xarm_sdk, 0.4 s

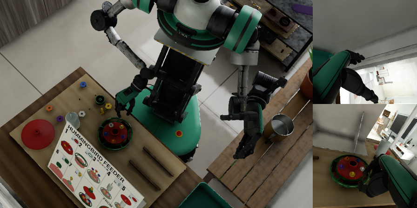R 392 -100 88, 38 15 -91, 78 -58 23, 14, tips 15 26 124, 15 67 126, 7 44 74, -10 40 66, -21 39 59. L 530 323 673, 83 -55 10, -55 -78 31, 96, tips 15 12 123, 21 -106 124, 4 -106 125, -13 -107 122, -28 -104 102. Base. Camera 1011 224 1628, -43 -13 -89, -47 88 10
right.set_servo_cartesian([392.4, -99.5, 88.5, 165.7, -19.7, 58.0])
right.set_gripper_position(126)
right.move_thumb(14.8, 26.3, 124.4)
right.move_index(14.8, 67.1, 125.7)
right.move_middle(6.5, 43.9, 74.2)
right.move_ring(-9.9, 40.3, 66.0)
right.move_little(-20.9, 39.5, 59.1)
left.set_servo_cartesian([529.7, 322.8, 673.0, 71.1, -71.1, 74.5])
left.set_gripper_position(850)
left.move_thumb(15.0, 12.0, 123.1)
left.move_index(21.1, -105.6, 124.2)
left.move_middle(4.0, -106.2, 125.3)
left.move_ring(-12.6, -106.9, 121.5)
left.move_little(-28.1, -104.4, 102.2)
base.move(0.0, 0.0, 0.0)

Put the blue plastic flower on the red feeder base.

right.set_servo_cartesian([373.0, -186.0, 101.7, 167.1, -24.9, 33.7])
right.set_gripper_position(225)
right.move_thumb(14.8, 18.5, 124.4)
right.move_index(14.7, 74.7, 125.7)
right.move_middle(6.5, 43.4, 73.8)
right.move_little(-20.7, 39.5, 59.3)
left.set_servo_cartesian([529.7, 322.3, 673.2, 71.2, -71.1, 74.5])
